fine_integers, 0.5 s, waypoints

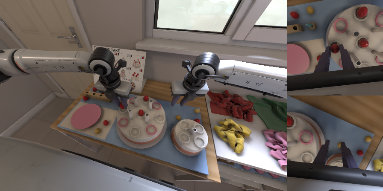R 485 -73 147, 21 6 -98, 24 -97 0, 36. L 397 201 155, 14 0 -99, -1 -100 0, 29. Base. Camera 146 20 553, 64 17 -75, 26 -97 0
48515,-7265,14734,-30690,-3798,-3327,3560,39669,20098,15461,-31303,108,-2138,2860,0,0,0

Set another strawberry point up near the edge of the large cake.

48474,-18667,10734,-30750,-3716,-3239,3560,39721,19905,14661,-31336,103,-2154,2645,4,2,-14
